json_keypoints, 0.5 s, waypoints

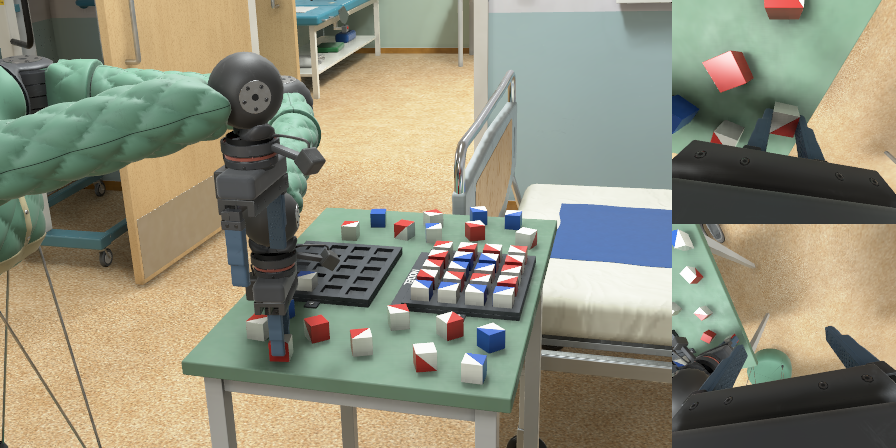R 847 -374 269, 0 0 -100, 0 -100 0, 110. L 771 -154 29, 0 0 -100, 17 -99 0, 31. Camera 1277 -1334 695, -30 89 -35, 95 30 -5
{"right": {"points": [847.2, -373.9, 389.2, 847.0, -308.9, 269.2, 846.9, -438.9, 269.2]}, "left": {"points": [771.1, -154.2, 149.5, 775.2, -179.4, 29.5, 766.5, -129.1, 29.5]}}

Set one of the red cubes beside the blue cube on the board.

{"right": {"points": [846.8, -373.4, 389.5, 846.8, -308.5, 269.5, 846.7, -438.5, 269.6]}, "left": {"points": [750.0, -88.3, 203.4, 752.7, -108.6, 83.3, 747.6, -67.9, 83.4]}}
